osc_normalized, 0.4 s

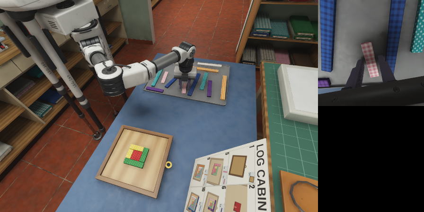R 688 163 23, 0 0 -100, 93 37 -1, 32. Base. Camera 958 -429 638, -40 50 -77, 84 54 -9

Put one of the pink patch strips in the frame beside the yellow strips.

[0.003, 0.000, -0.004, 0.000, 0.000, 0.000, 1.00, 0.000, 0.000, 0.000]
